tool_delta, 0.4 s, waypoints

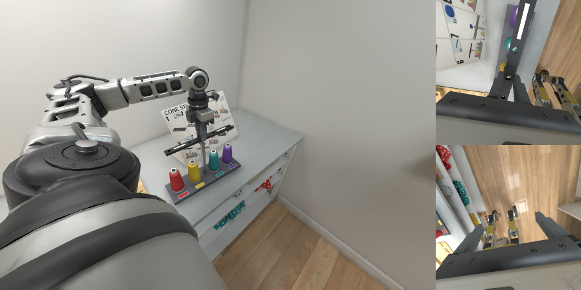R 352 161 15, 0 100 0, 65 0 -76, 110. L -63 319 464, 1 100 0, 60 0 -80, 21. Base. Head 49 38. Camera 553, 0 62 79, 100 0 0

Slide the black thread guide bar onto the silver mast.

R500500500 L500500510500500500479
